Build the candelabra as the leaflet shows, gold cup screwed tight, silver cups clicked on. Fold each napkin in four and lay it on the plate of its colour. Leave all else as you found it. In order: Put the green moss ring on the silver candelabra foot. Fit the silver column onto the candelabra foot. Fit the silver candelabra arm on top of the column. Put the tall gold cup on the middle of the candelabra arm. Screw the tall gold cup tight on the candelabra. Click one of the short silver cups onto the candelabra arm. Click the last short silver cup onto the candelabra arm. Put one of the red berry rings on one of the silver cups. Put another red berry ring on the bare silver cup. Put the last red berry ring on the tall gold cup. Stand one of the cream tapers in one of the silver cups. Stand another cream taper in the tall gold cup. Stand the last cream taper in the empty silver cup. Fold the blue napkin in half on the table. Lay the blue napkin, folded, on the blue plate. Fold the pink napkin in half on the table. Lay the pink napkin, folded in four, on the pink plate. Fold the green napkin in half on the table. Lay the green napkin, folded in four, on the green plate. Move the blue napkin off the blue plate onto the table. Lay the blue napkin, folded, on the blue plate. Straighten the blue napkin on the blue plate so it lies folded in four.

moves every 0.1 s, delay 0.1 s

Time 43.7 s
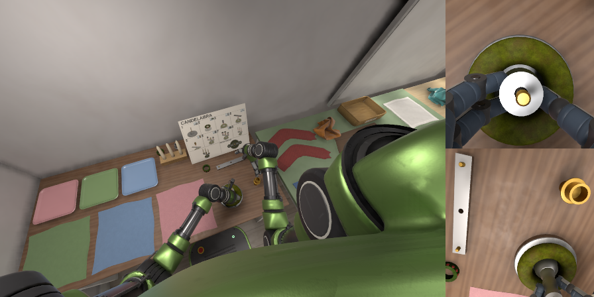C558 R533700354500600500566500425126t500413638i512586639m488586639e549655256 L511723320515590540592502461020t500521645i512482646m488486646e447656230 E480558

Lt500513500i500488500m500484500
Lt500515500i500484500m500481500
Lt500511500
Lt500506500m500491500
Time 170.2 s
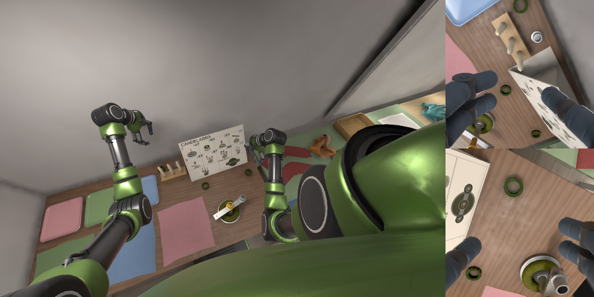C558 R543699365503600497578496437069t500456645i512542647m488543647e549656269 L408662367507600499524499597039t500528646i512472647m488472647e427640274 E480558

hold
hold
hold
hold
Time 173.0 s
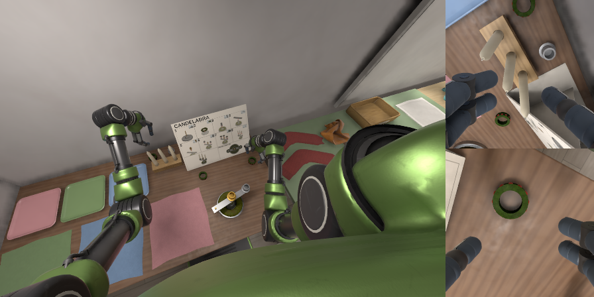C558 R543699366503600498578496437069t500456645i512542647m488543647e549656270 L408662367507600500524498597039t500528646i512472647m488472647e428640275 E480558

hold
hold
R500501499
R501502500 L501501501
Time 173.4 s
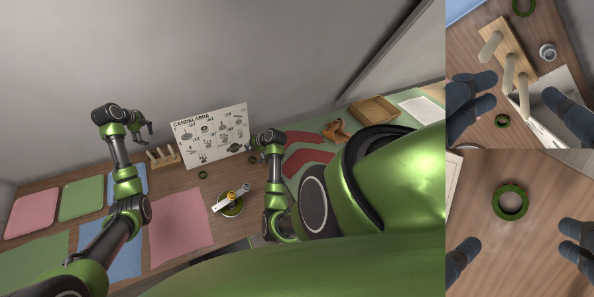C558 R543698366503600498578496437069t500456645i512542647m488543647e549656271 L408661367507600500524498597039t500528646i512472647m488472647e427640276 E480558

R501503501 L502502505
R501506502 L504503511
R501509504 L506505517
R501512506 L509508524
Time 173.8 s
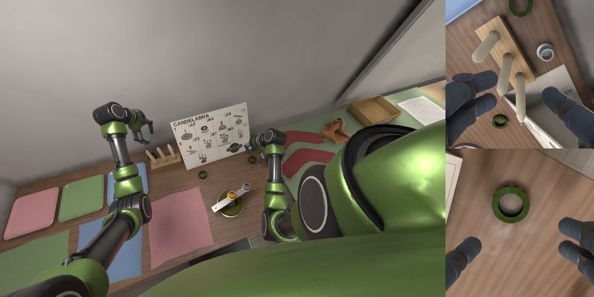C558 R544700366503600498578496437069t500456645i512542647m488543647e549656271 L408662370507600500524498597039t500528646i512472647m488472647e427639277 E480558

R502515507 L511512529
R502517508 L512519528
R502519507 L512527523501501500500
R502520506 L511534515
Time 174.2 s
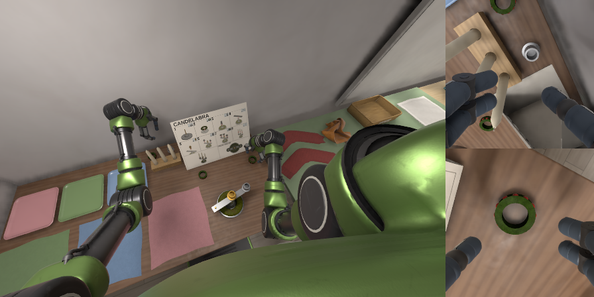C558 R544705369503600498578496437069t500456645i512542647m488543647e549656273 L411667379507600499524499597039t500528646i512472647m488472647e428635282 E480558

R502520504 L509538509
R501520502 L508540505
R501520501 L508541503
R500518500 L507542503
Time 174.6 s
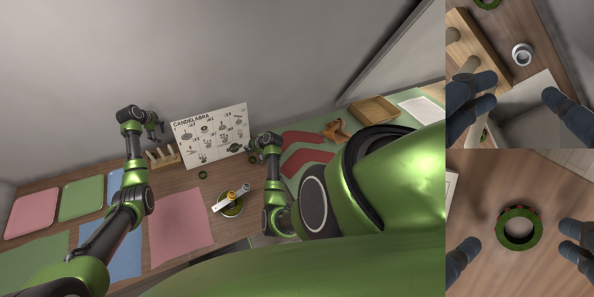C558 R544711370503600497578496437069t500456645i512542647m488543647e550656274 L414677382507600500525498597039t500528646i512472647m488472647e429635283 E480558

R500515500500501500500 L507542502
R500511499 L506542501
R500507499 L505540500
L504536500
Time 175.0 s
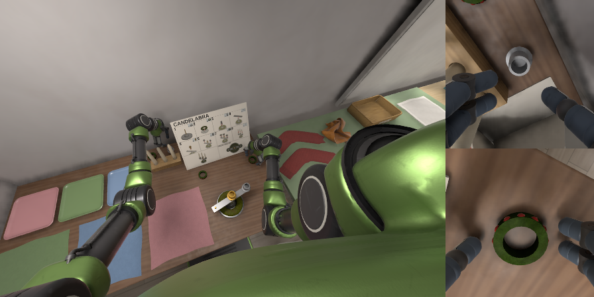C558 R545717371503600497577496437069t500456645i512542647m488543647e550656275 L417693384507600500525498597039t500528646i512472647m488472647e431635283 E480558

L503530500
L502521500
L501514499
L501507499
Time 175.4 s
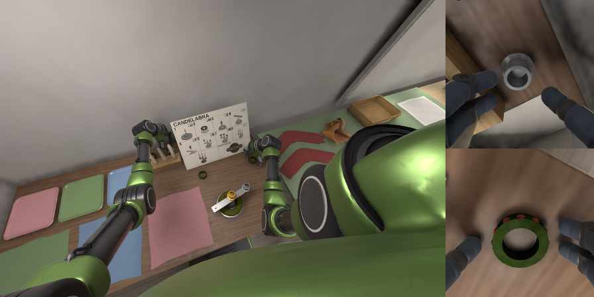C558 R545717371503600497577496436069t500456645i512542647m488543647e550656275 L418703384507600500525498597039t500528646i512472647m488472647e431635284 E480558

Rt500499500
hold
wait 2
L500501499
L500502499
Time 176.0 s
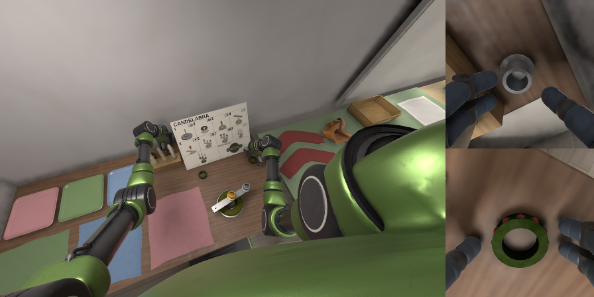C558 R545717371503600497577496436070t500456645i512542647m488543647e550656275 L418704384507600500525498597039t500528646i512472647m488472647e431635284 E480558

L500505499
L499507499
L499510499
Rt500499501 L499513499500499500500
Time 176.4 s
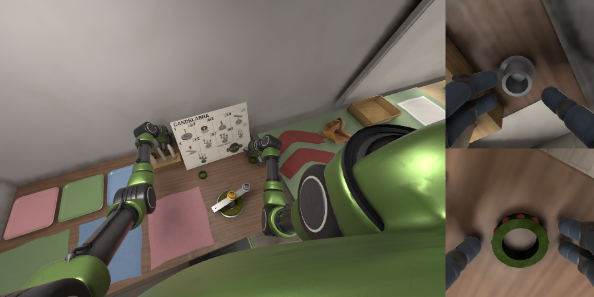C558 R545717371503600497577496436070t500456645i512542647m488543647e550656275 L418706384507600500525498597039t500528646i512472647m488472647e431634285 E480558

L500513499
L500512499
L500509500
hold
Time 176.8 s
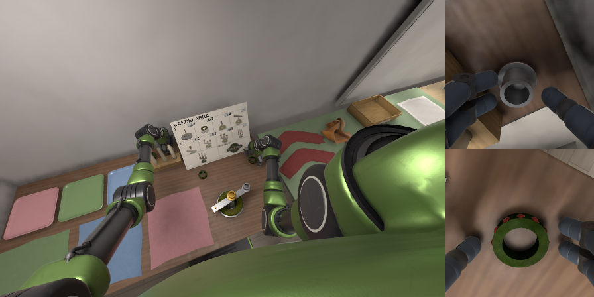C558 R545717371503600498577496436070t500456646i512542647m488543647e550656275 L418710384507600500524498597039t500528646i512472647m488472647e430633286 E480558

L500503499
Rt500499500
Rt500499499
hold
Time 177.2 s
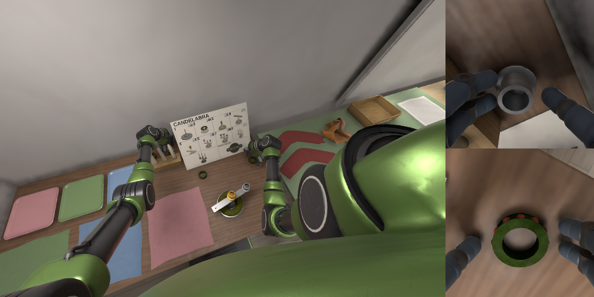C558 R545717371503600498577496436070t500456646i512542647m488543647e550656275 L417712385507600500524498597039t500528646i512472647m488472647e430632287 E480558

L500499499
hold
Lt500494500i500506500m500506500
hold
Lt500494500
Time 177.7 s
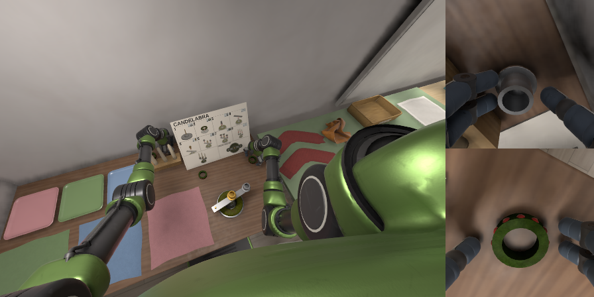C558 R545717371503600497577496436070t500455645i512542647m488543647e550656275 L417712384507600500524498597035t500526646i512474647m488474647e430632286 E480558

Rt500501500 Lt500494500i500506500m500506500
Lt500494500i500506500m500506500
Lt500494500i500506500m500506500
Lt500496499i500504499m500504499
Lt500488495i500510496m500510496
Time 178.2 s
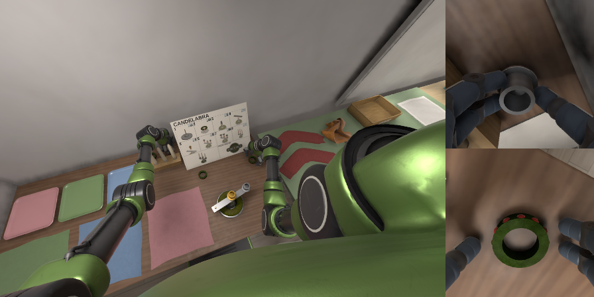C558 R545717371503600497577496436070t500456645i512542647m488543647e550656275 L417712384507600500524498597024t500520646i512480647m488479647e430632286 E480558

Lt500481491i500515494m500516494
Lt500478490i500517493m500517493
Li500517493m500518493
Rt500500501
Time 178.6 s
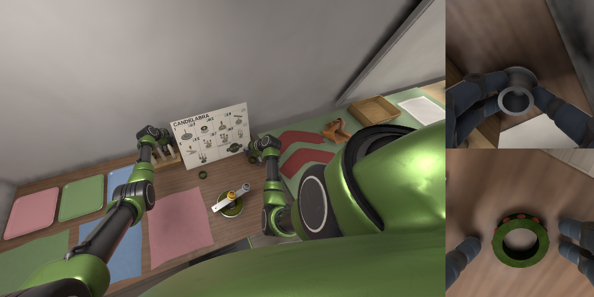C558 R545717371503600497577496436070t500456645i512542647m488543647e550656275 L418712384507600500524498597020t500518645i512481647m488480647e430632286 E480558

hold
Lt500485494i500513496m500514495
Lt500486495i500512496
hold
Rt500504500i500496500m500496500
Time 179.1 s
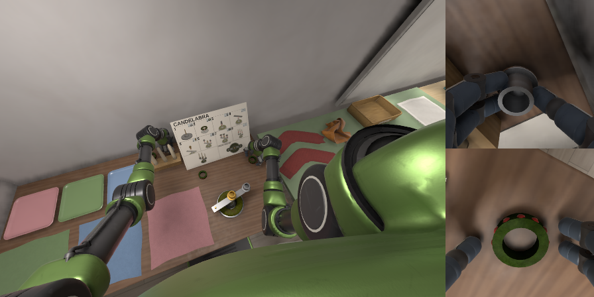C558 R545717371503600498577496436070t500456646i512542647m488543647e550656275 L418712384507600500524498597021t500518645i512481647m488480647e430632287 E480558

Ri500495500m500495500
hold
Rt500505500i500495500m500495500
Ri500495500m500495500
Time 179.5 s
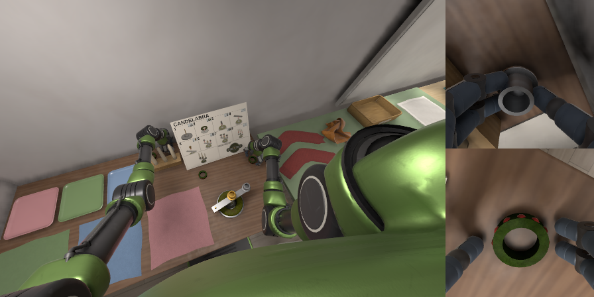C558 R545717371503600498577496436064t500458646i512539647m488540647e550656275 L418712384507600500524498597021t500518645i512481647m488480647e430632286 E480558

Rt500505500i500495500m500495500
Rt500505500i500495500m500495500
Rt500505500i500495500m500495500
Rt500505500i500495500m500495500
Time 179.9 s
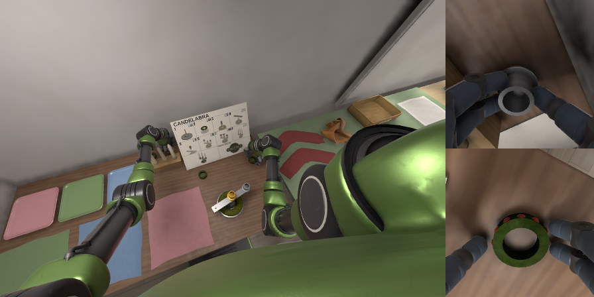C558 R545717371503600498577496436054t500462646i512533647m488534647e550656275 L418712384507600500524498597021t500518645i512481647m488480647e430632287 E480558

Rt500505500i500495500m500495500
Rt500506500i500494500m500495500
Rt500502499i500499499m500499499
Rt500506499i500496499m500496499
Rt500510497i500493498m500493498
Rt500513497i500491498m500491498
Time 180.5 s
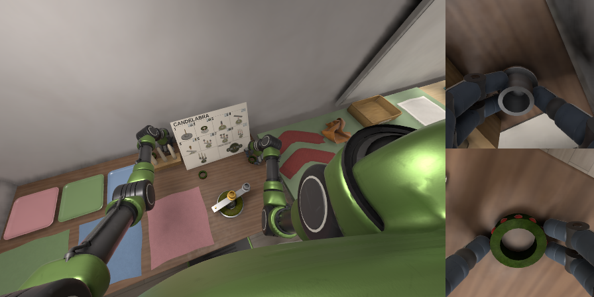C558 R545717371503600498577496436047t500465646i512529647m488530647e550656275 L418712384507600500524498597021t500518645i512481647m488480647e430632287 E480558

hold
Rt500511498i500490498
Rm500491498
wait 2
L500495499
L500489498
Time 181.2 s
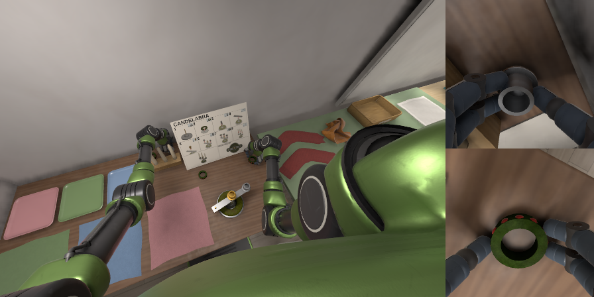C558 R545717371503600497577496436045t500467645i512529647m488529646e550656275 L418712384507600500524498597021t500518645i512481647m488480647e430632286 E480558

L499479498
L499469498
L498457498t500485494i500513495m500515494
L498448498t500483493i500515495m500517494
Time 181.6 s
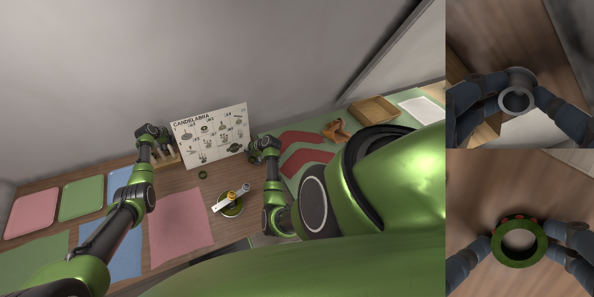C558 R545717371503600497577496436045t500467645i512529647m488529646e550656275 L417708384507600500524498597021t500518645i512481647m488480647e431634285 E480558

R500497499 L496441498t500481492i500516494m500518493
R500493499 L495438496t500480491i500517494m500519493
R500486499 L494437496
R500479499 L494436495
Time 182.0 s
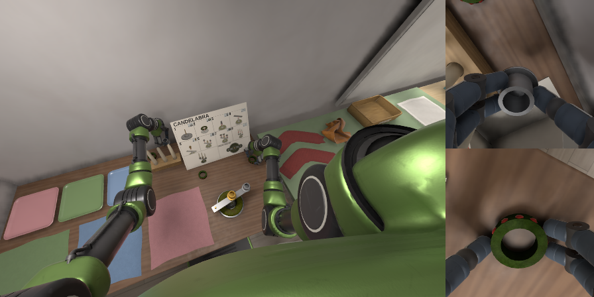C558 R545717371503600497577496436045t500467645i512529647m488529646e550656275 L416689384507600501524498597020t500518645i512481647m488480647e431636283 E480558

R499472498 L495436495
R499466496 L497438492500501500500
R497463490 L505448481500503500500
R495462484 L516461468499506501500
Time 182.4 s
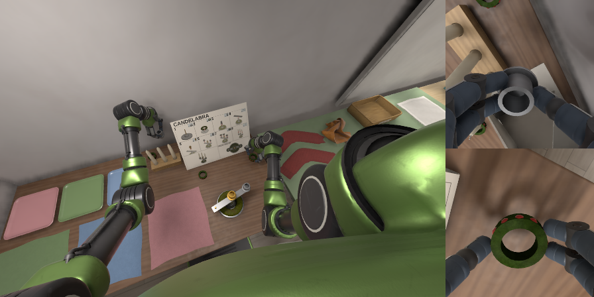C558 R544709370503600498577496436045t500467645i512529647m488529646e550656274 L415668383507600501524497597020t500518645i512481647m488480647e430634284 E480558

R492464477 L526478456499508501500
R491467472 L531490450499509501500
R490470470 L534498447499510500500
R490471469 L536502446498510500500
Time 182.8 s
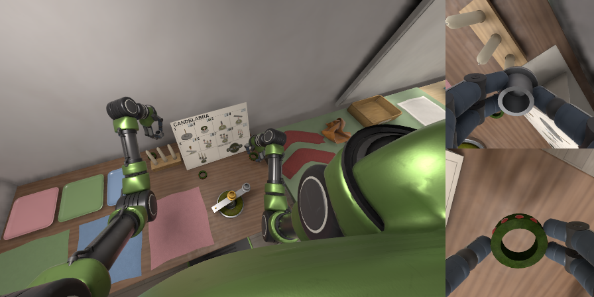C558 R542697364503600498577496436045t500467645i512529647m488529646e549656269 L421659371506600500531498595020t500518645i512481647m488480647e433639278 E480558

R489472469 L536503446498510500500
R489472468 L536503446498510500500
R489473468 L536503446499510500500
R490473469 L537504447499511500500
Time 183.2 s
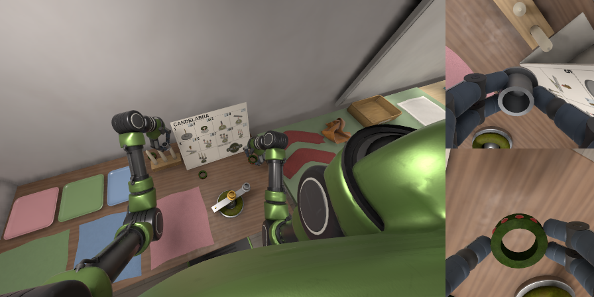C558 R539688354503600498577496436045t500467645i512529647m488529646e549656261 L433659354505600499542499591020t500518645i512481647m488480647e438647266 E480558

R491476473 L538505447499511500500
R493480477 L539505449498511500500
R495485483 L540506450498511500500
R496490488 L541507451499511500500
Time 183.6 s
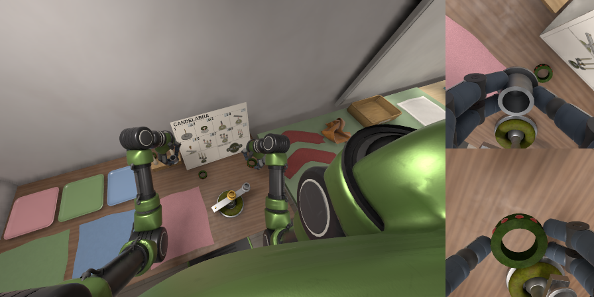C558 R536680346503600498577496436045t500467645i512529647m488529646e549655255 L446661338505600497552500585020t500518645i512481647m488480647e443652253 E480558

L542508453499512500500
L543509454500512500500
L545510455500512499500
R500499499 L546511456500512499500
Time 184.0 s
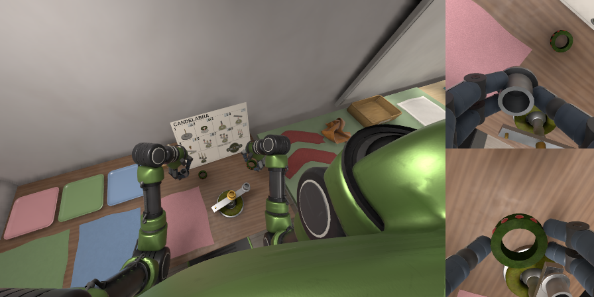C558 R535678343503600497577496436045t500467645i512529647m488529646e549655254 L460663323503600496563501578020t500518645i512481647m488480647e446655240 E480558

L546512457499512499500
L546512458499512500500
L545511459499512500500
L544511460500512499500
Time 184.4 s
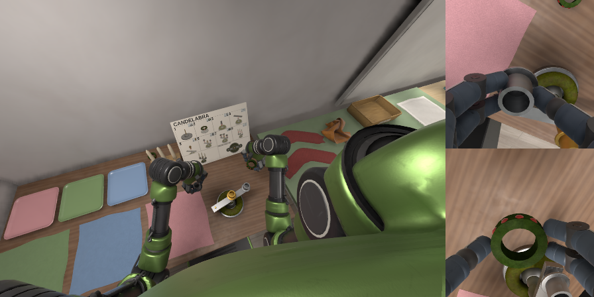C558 R535677343503600497577496436045t500467645i512529647m488529646e549655254 L475667310503600495573501568020t500518645i512481647m488480647e446656228 E480558

L539510464500511499500
R500499499501500500500 L533508469500509499500
L524506477500506499500
L516504484500504499500
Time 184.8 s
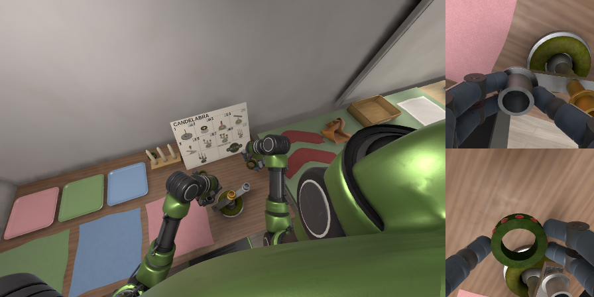C558 R535677343503600498577496436045t500467645i512529647m488529646e549655254 L489671298502600495581501559020t500518645i512481647m488480647e443656221 E480558

L509502491
hold
hold
hold
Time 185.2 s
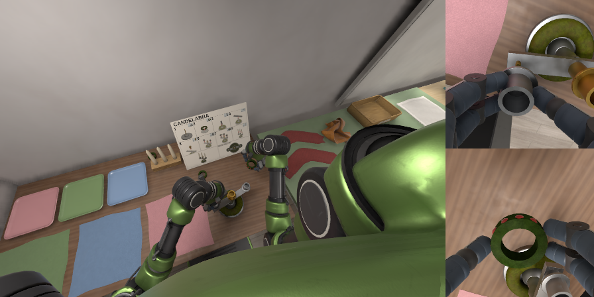C558 R535677343503600498577497436045t500467645i512529647m488529646e549655254 L493672294503600495583501556020t500518645i512481647m488480647e442656219 E480558

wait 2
L500501499
L500503499
L500506499
L500510499500500501500
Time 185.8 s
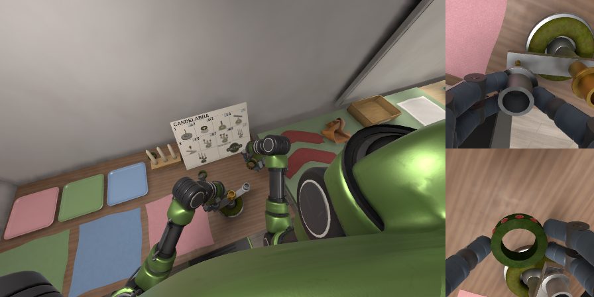C558 R535677343503600498577497436045t500467645i512529647m488529646e549655254 L493673294503600495583501556020t500518645i512481647m488480647e442656219 E480558

L500513499
L500515498
L500515499t500481492i500517493m500519492
L500514499
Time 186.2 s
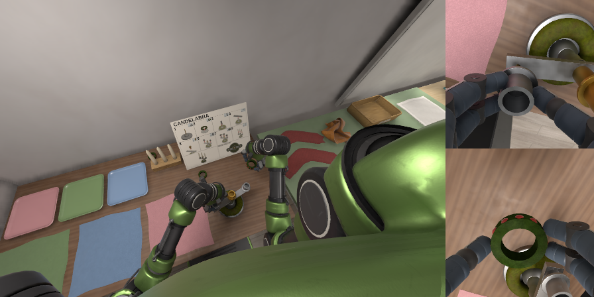C558 R535677343503600498577497436045t500467645i512529647m488529646e549655254 L493677294502600495583501556020t500518645i512481647m488480647e441655217 E480558

L500511499
L500507499500500500500
L500504499
hold
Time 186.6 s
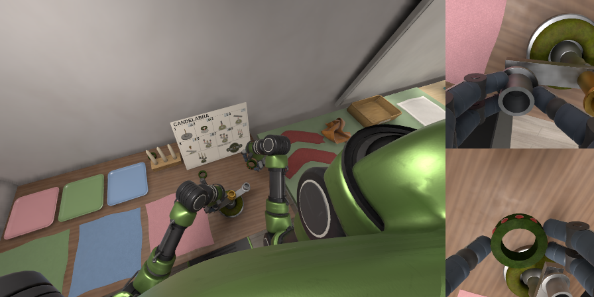C558 R535677343503600498577497436045t500467645i512529647m488529646e549655254 L493681294502600494583502556020t500518645i512482646m488480647e440655216 E480558

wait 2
Lt500478490i500520492m500522491
L500500499t500474488i500522490m500525489
L499501499t500474487i500523490
L499502499
L500503499
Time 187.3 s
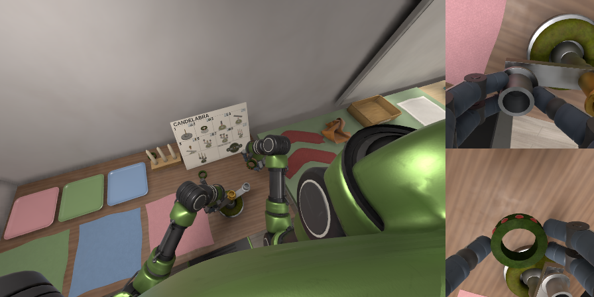C558 R535677343503600498577497436045t500467645i512529647m488529646e549655254 L493681294502600494583502556019t500518645i512482646m488481646e440655216 E480558

L500504499
L500505499
L500505499
L500506499
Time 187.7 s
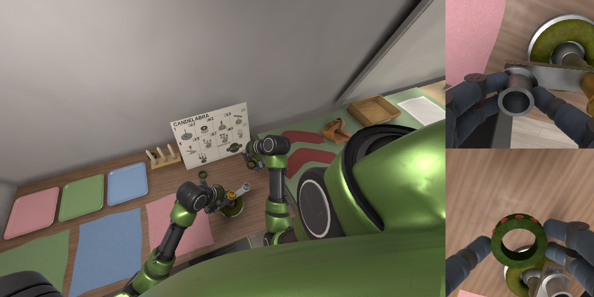C558 R535677343503600498577497436045t500467645i512529647m488529646e549655254 L493682294502600495583501556019t500518645i512482646m488481646e440655215 E480558

L500506499
L500507499
L500507499
L500508498
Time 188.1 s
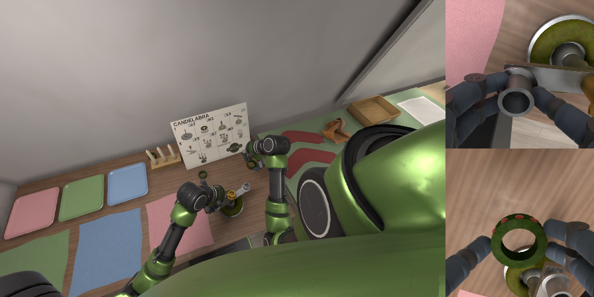C558 R535677343503600498577497436045t500467645i512529647m488529646e549655254 L493683295502600495583501556019t500517644i512482646m488481646e440655215 E480558

L500508498
L499508499
L499508499
hold
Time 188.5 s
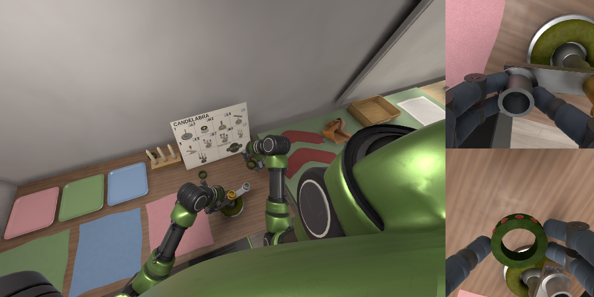C558 R535677343503600498577497436045t500467645i512529647m488529646e549655254 L493684295502600495583501556019t500518644i512482646m488481646e440655215 E480558

hold
hold
L500505499
L500506499
hold
L500507499
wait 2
L500505499t500477490i500521492m500523490
Rt500510499i500489497 L500504499t500480492i500518493m500521492
L500501499t500482494i500517494m500519493
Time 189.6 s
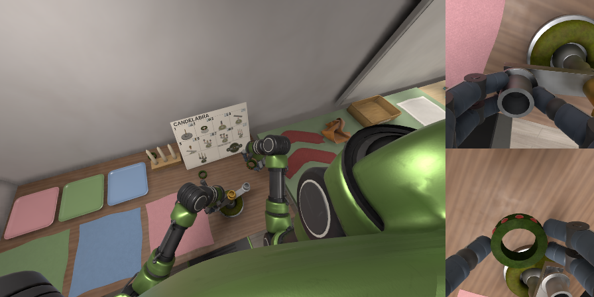C558 R535677343503600498577497436045t500467645i512529647m488529646e549655254 L493685295502600495583501556019t500517644i512482646m488480646e440655215 E480558

L500498499t500484494i500515494m500518493
L500497499t500485495i500514495m500517494
L500496499
Lt500485495i500513496m500516494
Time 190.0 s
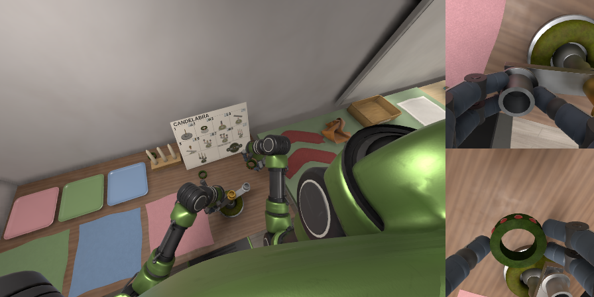C558 R535677343503600498577497436045t500466646i512528646m488528646e549655254 L493684294502600494583502556020t500518645i512482646m488481646e440655215 E480558

Lt500485495i500512496
Lt500485495m500515495
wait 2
Lt500493497i500506498m500507497
Lt500500499i500501500m500500499
Lt500502500i500498500m500499500
Lt500502500i500497500m500498500
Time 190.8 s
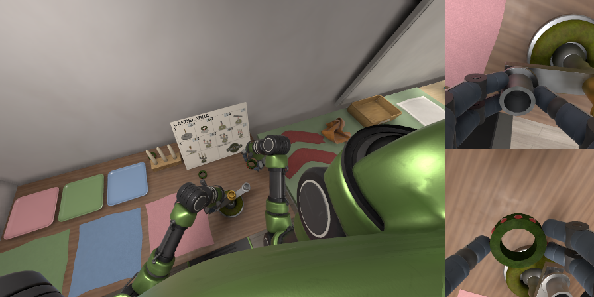C558 R535677343503600498577497436045t500466646i512528646m488528646e549655254 L493684294502600494583501556022t500520646i512482647m488480646e440655215 E480558

Lt500503500i500496500m500497500
Lt500508500i500492500m500492500
Lt500516500i500485500m500484500
Lt500518500i500482500m500482500
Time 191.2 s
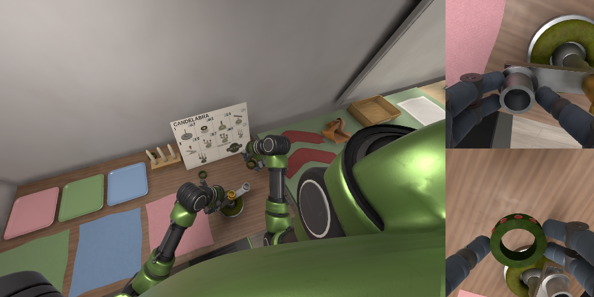C558 R535677343503600498577497436045t500466646i512528646m488528646e549655254 L493683294502600495583501556030t500524646i512477647m488476647e440655215 E480558

Lm500487500
hold
hold
hold
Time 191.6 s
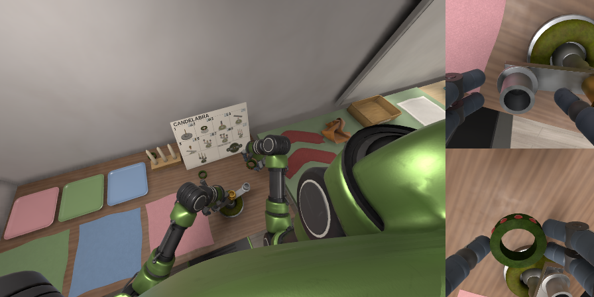C558 R535677343503600498577497436045t500466646i512528646m488528646e549655254 L493683294502600494583502556064t500541646i512461647m488460647e440655215 E480558

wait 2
L500497499
Ri500491498 L500491499
L499480500
L498466501
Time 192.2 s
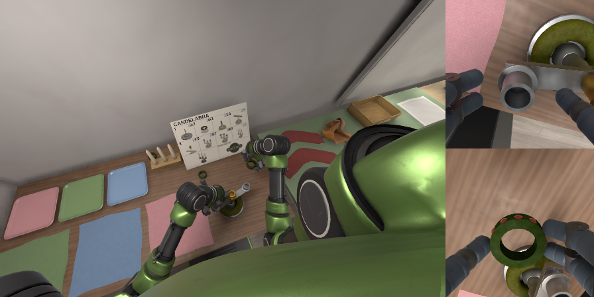C558 R535677343503600498577497436045t500466646i512528646m488528646e549655254 L493682294502600495583502556065t500542646i512460647m488459647e440655215 E480558

L488461506500499501500
L473465514500496501500
R500499498 L458474523500493501500
R499499496 L447482529500491502500
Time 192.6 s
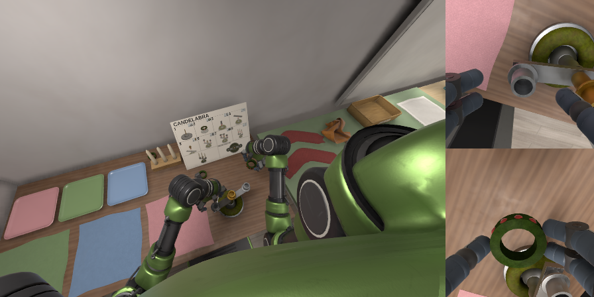C558 R535677343503600498577497436045t500466646i512528646m488528646e549655254 L488671297502600495582502558065t500542646i512460647m488459647e442656219 E480558

R498498492 L441486532501490502500
R496497486500500501500 L438489533501490502500
R495495481 L437490534501490502500
R494494477 L437490534501490502500
